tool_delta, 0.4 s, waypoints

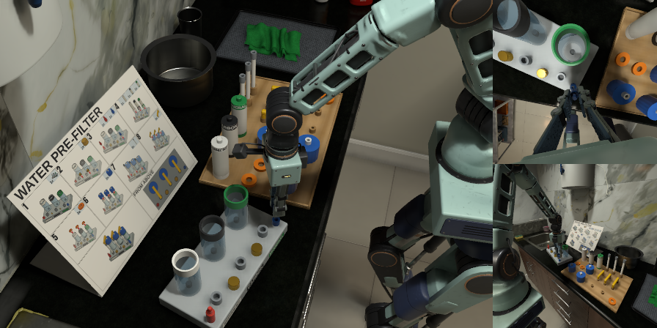R 71 984 739, 0 100 0, -18 0 98, 16. Base. Camera 1082, 0 75 66, 100 0 0

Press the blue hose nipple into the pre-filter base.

R501498504500501500484
